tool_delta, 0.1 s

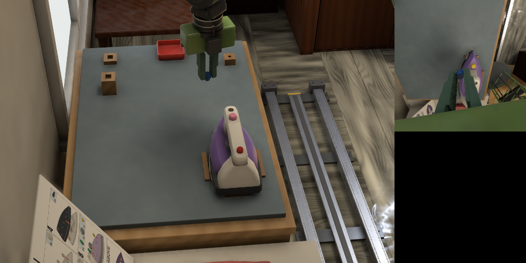R 19 876 1210, 0 100 0, 94 0 35, 16. Base. Camera 1054, 0 65 76, 100 0 0

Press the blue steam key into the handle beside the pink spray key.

R455517508500499500493 B500500500
